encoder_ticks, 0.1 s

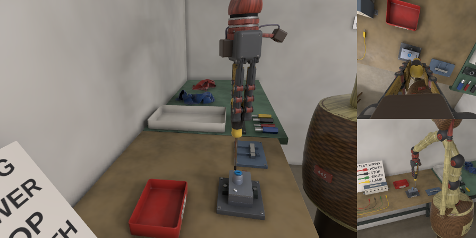R joints 2 -6 36 103 0 47 8, 490 -13 231, -1 -1 -100, -16 -99 1, 31. Torso joints 258. Camera 753 448 412, -22 -91 -36, -97 25 -4
2066,1984,2460,3214,2044,2584,2135,31,258

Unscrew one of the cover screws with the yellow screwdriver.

2065,1979,2460,3220,2045,2577,2471,0,258
